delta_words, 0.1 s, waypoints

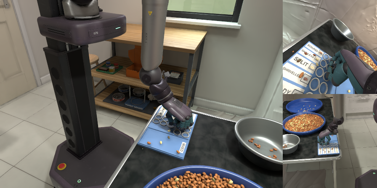R 150 476 551, 3 100 -2, 91 -3 -41, 0, tips 17 36 106, 19 53 108, 6 43 69, -10 41 61, -21 40 56. Base. Camera 486, 1 51 86, 100 -1 0

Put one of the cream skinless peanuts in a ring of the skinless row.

R up 2 open 2t500496500i499504500m500500501r500500501l501500500 B499500500
